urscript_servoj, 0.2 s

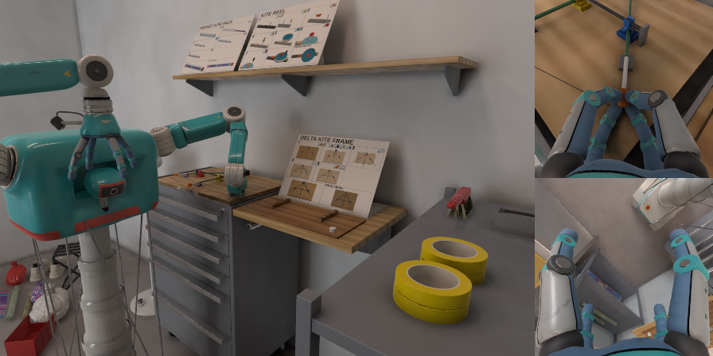R joints 116 56 -77 99 122 -98 -19, 395 -144 270, 0 0 -100, 0 100 0, 126, tips 0 -73 123, 72 0 123, 0 72 123, -72 0 123. L joints 93 85 -120 127 -92 108 139, 226 509 39, -51 65 -57, 30 75 58, 10, tips 0 11 123, 12 0 123, 0 -12 122, -11 0 123. Torso joints 484. Base. Camera 1139 -540 431, -57 79 -24, 81 58 0
servoj([2.0169, 0.9715, -1.3380, 1.7360, 2.1308, -1.7035, -0.3322]) # right
rq_move(0) # right
set_thumb([0.000, -0.073, 0.123]) # right
set_index([0.072, 0.000, 0.123]) # right
set_middle([0.000, 0.072, 0.123]) # right
set_ring([-0.072, 0.000, 0.123]) # right
servoj([1.6275, 1.4900, -2.0879, 2.2119, -1.6048, 1.8899, 2.4341]) # left
rq_move(234) # left
set_thumb([0.000, 0.011, 0.123]) # left
set_index([0.012, 0.000, 0.123]) # left
set_middle([0.000, -0.012, 0.122]) # left
set_ring([-0.011, 0.000, 0.123]) # left
set_torso([0.484])
set_base([0.000, 0.000, 0.0000])

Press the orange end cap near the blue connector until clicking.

servoj([1.6247, 1.5141, -2.0941, 2.2188, -1.6253, 1.8900, 2.4191]) # left
rq_move(255) # left
set_thumb([0.000, 0.008, 0.121]) # left
set_index([0.006, 0.000, 0.120]) # left
set_middle([0.001, -0.007, 0.120]) # left
set_ring([-0.006, 0.000, 0.121]) # left
